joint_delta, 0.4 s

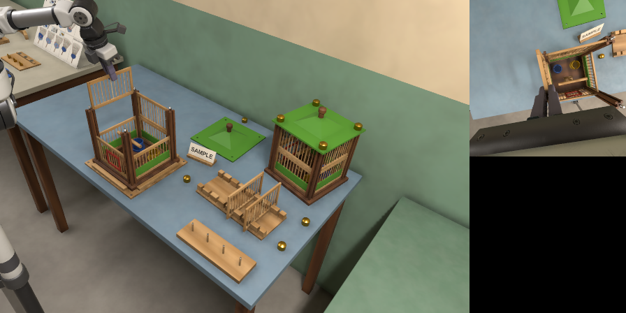R joints -79 97 70 128 83 91 -50, 639 87 315, 26 0 -97, 0 -100 0, 5. Torso joints 676. Base. Camera 14 -886 889, 63 46 -63, 63 -77 7

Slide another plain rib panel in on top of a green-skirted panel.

R491469558528560467492495
